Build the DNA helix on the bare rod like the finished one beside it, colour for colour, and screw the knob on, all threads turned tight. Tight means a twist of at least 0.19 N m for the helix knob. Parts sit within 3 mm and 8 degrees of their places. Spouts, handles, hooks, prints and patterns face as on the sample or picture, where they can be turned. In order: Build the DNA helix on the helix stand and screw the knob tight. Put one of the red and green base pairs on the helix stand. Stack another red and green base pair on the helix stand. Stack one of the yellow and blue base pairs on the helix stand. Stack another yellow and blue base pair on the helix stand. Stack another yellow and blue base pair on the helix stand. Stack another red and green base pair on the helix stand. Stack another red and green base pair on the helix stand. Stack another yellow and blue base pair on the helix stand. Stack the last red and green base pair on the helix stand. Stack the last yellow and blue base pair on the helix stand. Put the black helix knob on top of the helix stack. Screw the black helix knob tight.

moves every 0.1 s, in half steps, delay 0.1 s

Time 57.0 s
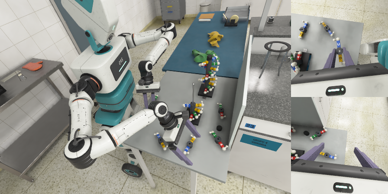C543 R521670333548585477456500410128e427606308 L474673398496591460401500510028e515598489

L540464503500462500500
L538466504500462500500
L538466504500462500500
L538464504500462500500e493470498
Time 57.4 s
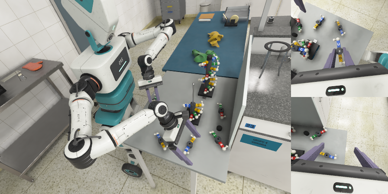C543 R521670333548585477456500410128e427606308 L482665399507591460402500481028e515593491

L538464504500462500500e492468496
L536464505502462499500e492470493
L536464505502462499500e492472493
L538464504500462500500e492472496
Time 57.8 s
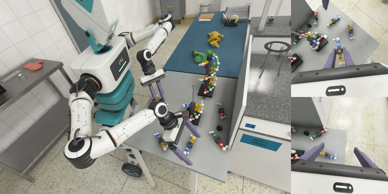C543 R521670333548585476456500410128e427606308 L491657400519591464412500453028e513587490

L539466505500462500500
L538466507499464498500
L536464505499462498500
L536464505500462500500
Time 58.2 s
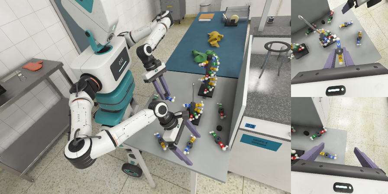C543 R521670333548585477456500410128e427606308 L498650401527591470426500433028e511581490

L536466505502462499500
L536468505502462499500
L536466505500462500500
L536466505500462500500
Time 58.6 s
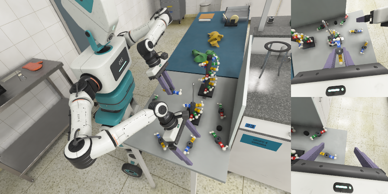C543 R521670333548585476456500410128e427606308 L507642402536591481452500412028e509576486

L536466505500462500500
L535468503499462498500
L535468503500464497500
L535470503502462499500
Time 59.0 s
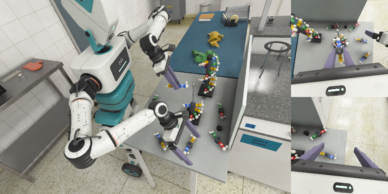C543 R521670333548585476456500410128e427606308 L515634403540591491479500402028e507572483

L536470501500462500500
L536472498500462500500
L535474496500462500500
L534476492499464498500
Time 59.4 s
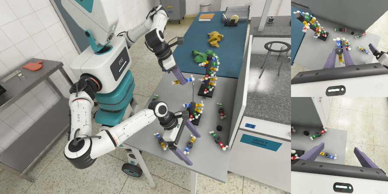C543 R521670333548585476456500410128e427606308 L523628403540592504509500400028e504570477

L535480486499464498500
L535486481499462498500
L534490479500466497500
L527494482502474499500
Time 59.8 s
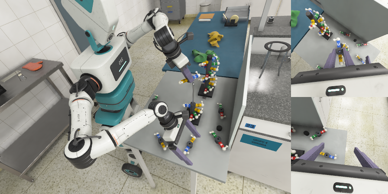C543 R521670333548585476456500410128e427606308 L530624400537592515537500407028e499570466

L519496488500482500500
L510498493499490498500
L503498498
hold
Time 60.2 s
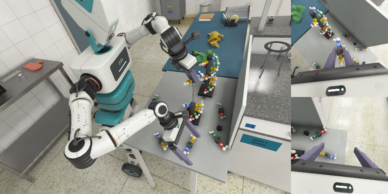C543 R522670333548585476456500410128e427606308 L534623398536591519547500412028e496572458

hold
L500516500
L498532501
L498544501
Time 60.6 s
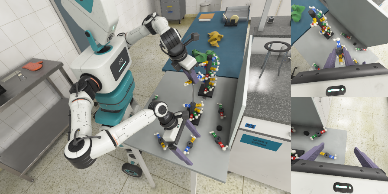C543 R521670333548585477456500410128e427606308 L534625398536591519547500412028e496572458

L500550500
L500570500
L500590500
L500598500
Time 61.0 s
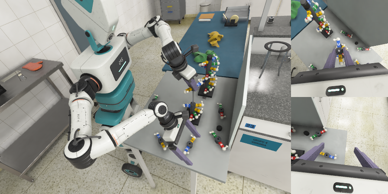C543 R521670333548585477456500410128e427606308 L534639398536591519547500412028e499577459

L500596500
L500584500498500501500
L500568500
L500546500
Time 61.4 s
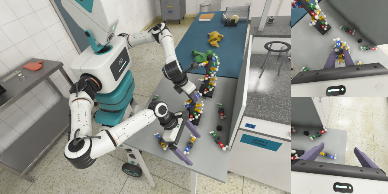C543 R521670333548585477456500410128e427606308 L534657398536591519547500412028e503586459

L500528500
L499512498
hold
hold
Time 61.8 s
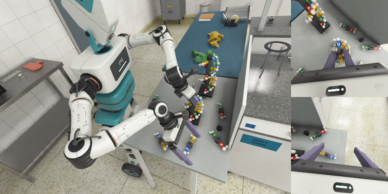C543 R521670333548585477456500410128e427606308 L534664398536592519547500412028e504590459

hold
L500500500500500500517
hold
hold
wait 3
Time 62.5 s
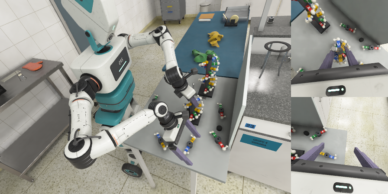C543 R521670333548585477456500410128e427606308 L533664398536591519547500412045e504590459

L495492496
L484478492
L478458487500502500540
L476436485500506500540
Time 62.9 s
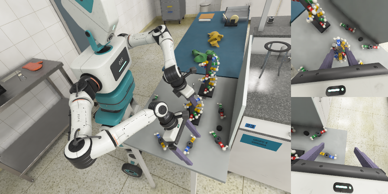C543 R522670333548585477456500410128e427606308 L531661397536592519547500412045e503589458

L503438498500512503540
L549458518500520503540
L583478533500524503540
L592488538500526503540
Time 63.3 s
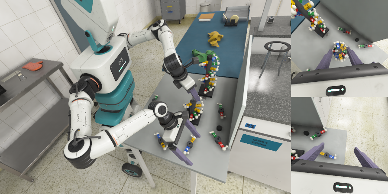C543 R521670333548585477456500410128e427606308 L536649398536592514537500407071e503583461

L591500534500528503540
L590516529500530503527
L585538519500532503500
L572560508498532504500
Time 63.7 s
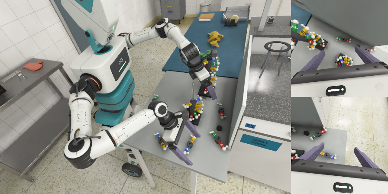C543 R521670333548585477456500410128e427606308 L556651405536593506516501401127e508585471

L558578496500530503500
L543588487498528501500
L531592481498526501500
L527588482501524502500
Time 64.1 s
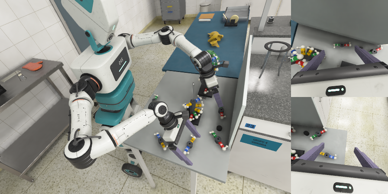C543 R521670333548585477456500410128e427606308 L568669404534594498493500400127e511596472

L521574484501520502500
L513554488498514501500
L508532491497508500500
L504512495499504498500
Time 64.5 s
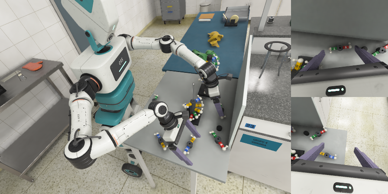C543 R522670333548585477456500410128e427606308 L572683401531595494480500402127e510607468

hold
hold
hold
L507520500
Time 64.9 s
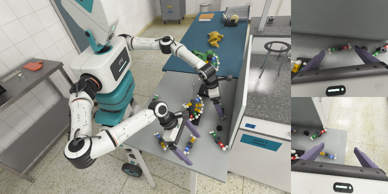C543 R521670333548585477456500410128e427606308 L572684401532594493479500402127e510608467

L513538498
L513546498
L512538496
L508524497
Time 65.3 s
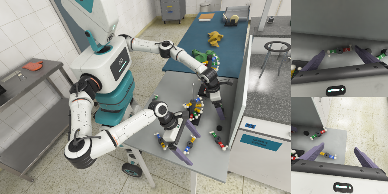C543 R522670333548585477456500410128e427606308 L575690400532595493479500402127e508613464

hold
hold
L500498500500500500479
hold
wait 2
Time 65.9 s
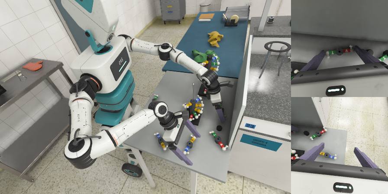C543 R522670333548585477456500410128e427606308 L575693400532595493479500402127e506615461

hold
hold
hold
hold
L500482500
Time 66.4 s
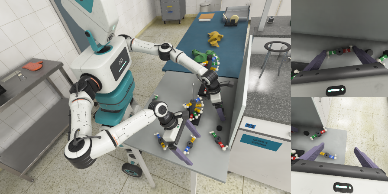C543 R521670333548585477456500410128e427606308 L575693400532595493479500402115e506615461

L500458500
L490434500500502500500
L476420498500504500500
L464412499501506502500
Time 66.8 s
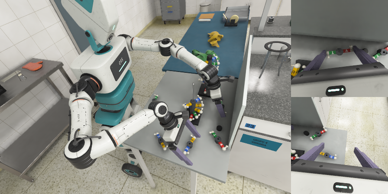C543 R522670333548585477456500410128e427606308 L574683400532594493478500402115e508610464

L455412497501508502500
L450414497501508502500e505438534
L449416496500510503500e502440529
L449416496500510503500
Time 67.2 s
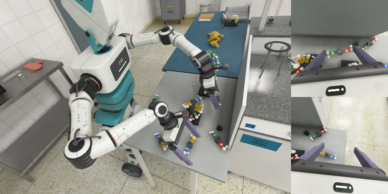C543 R522670333548585477456500410128e427606308 L564663399532594491472500404115e511597473

L449416496501508502500
L448416497500508500500
L446416496500510500500
L448418497501510502500
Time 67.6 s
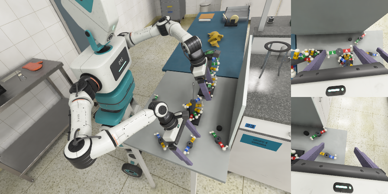C543 R521670333548585477456500410128e427606308 L553645398531594488465500406115e510585478

L446420496501510502500
L446424496500508500500
L445432497500508500500
L450458497501506502500
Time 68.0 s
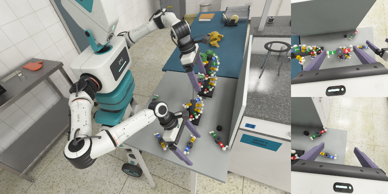C543 R521670333548585477456500410128e427606308 L541627397530594486459500409115e508575480

L462484496501504502500
L480500497
L494502499
hold
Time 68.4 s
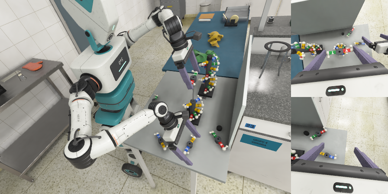C543 R521670333548585477456500410128e427606308 L534624397529595486456500410115e506572480

hold
L500512500
L500528500
L500538500
L500544500
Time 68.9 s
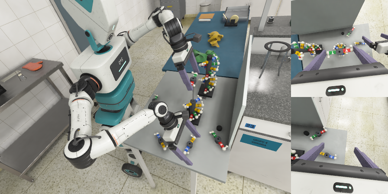C543 R521670333548585477456500410128e427606308 L534625397529595486456500410115e507573480

L500558500
L500576500
L500586500
L500586500
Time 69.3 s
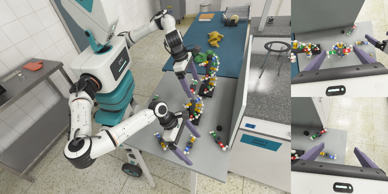C543 R521670333548585477456500410128e427606308 L534639397529595486457500410115e509579481

L500574500
L500558500
L500538500
L500522500
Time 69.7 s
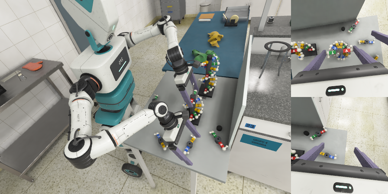C543 R522670333548585477456500410128e427606308 L534654397529595486456500410115e512586481

L500510500
hold
hold
L500500500500502500512
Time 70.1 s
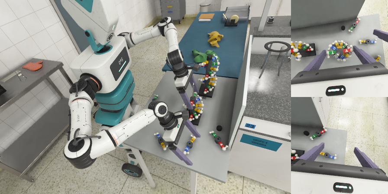C543 R521670333548585477456500410128e427606308 L534659397529595486456500410115e512588481

hold
hold
hold
hold
hold
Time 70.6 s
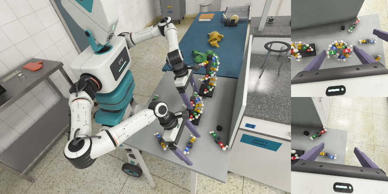C543 R521670333548585477456500410128e427606308 L534659397529595486456500410115e512588481

hold
hold
R501500502500500500460 L498498501
R509504506500506500460 L488484507
R520508513501514502460 L475468514e495472516
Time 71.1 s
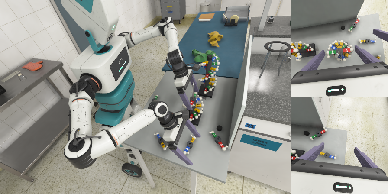C543 R522670333548585476455500411128e427606308 L533658397529595486456500410127e512587482

R530512520501522502460 L460456530500504500500
R538514527501528502460 L450456550500510500500
R543516530501532502460 L459484571500520500500
R546518531501534502500 L473520586501530502500
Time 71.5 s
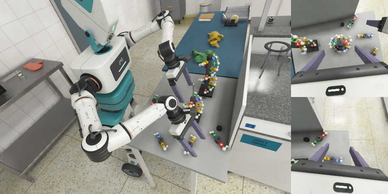C543 R528673337542586470442500418088e439607313 L526650404529594484452500412127e511581489

R547518532503534500500 L482542592501534502500
R547518532503532500500 L485550592501534502500
R544518532501532502500 L483550590501536502500
R544518532501534502500 L485550589501536502500
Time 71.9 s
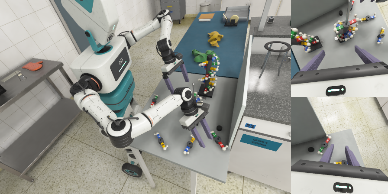C543 R539677345531587461421501438048e456610325 L520658426524594477430500428127e512586512

R546518531503534500500 L487548588501534502500e467534605
R546518531503532500500 L486544584501530502500e460528593
R543516530501530502500 L488534564500524500500
R539514528500528500500 L493524543500516500500
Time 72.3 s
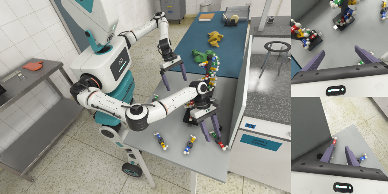C543 R549681352519588457408500460048e470613342 L517668444517594472415500448127e505594536

R531512521500522500500 L496512521501508502500
R520508513502516499500 L499504506
R509504506
hold
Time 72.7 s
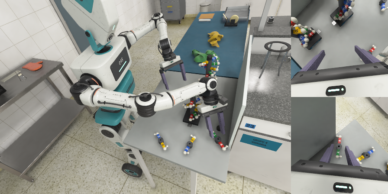C543 R554683356512589455403500475048e477615359 L517671448515594471412500453127e501597542

R502500499
hold
R500502497
R502518493
R503538488
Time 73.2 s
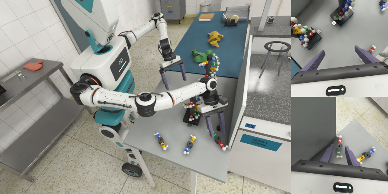C543 R555684356512588455403500475048e477615359 L517671448515595471412500453127e501597542

R503544488
R503538488
R501522494
R502508499
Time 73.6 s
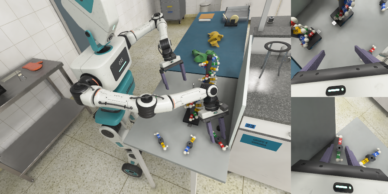C543 R555691354512588455403500475048e477619361 L517671448515595471412500452127e501597542

hold
R499500498500500500472
hold
hold
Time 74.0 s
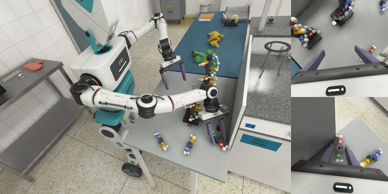C543 R556693353512588455403500475048e477620361 L517671448515595471412500452127e501597542

hold
hold
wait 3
R501478502
R501454502500498500500
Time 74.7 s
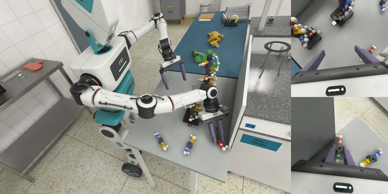C543 R555693353512588455403500475028e477620361 L517671448515595471412500452127e501597542

R499440506500486500500
R496440511498474501500
R496450515500466500500
R496464518501464502500
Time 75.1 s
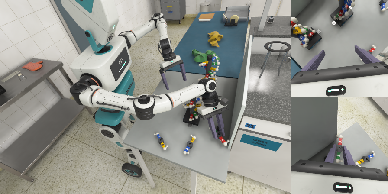C543 R555681354517588456406500465028e476614354 L517671448515595471412500452127e501597542

R495472516501462502500
R498472517500462500500
R496474518500464500500
R496474518500464500500
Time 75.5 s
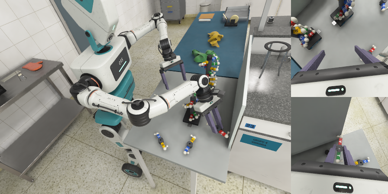C543 R555675358527588462418500443028e471610344 L517671448515595471412499452127e501597542

R496472518500462500500
R493474518500462500500
R495474519501464502500e481482472
R495472519501464502500e483482478
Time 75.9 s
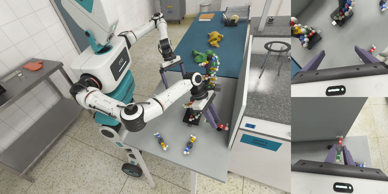C543 R554669362537588471438500422028e467607337 L517671448515595471412500452127e501597542

R495472519500462500500e483484478 L500500500
R495474519500462500500
R495472519500464500500
R493474520500464500500
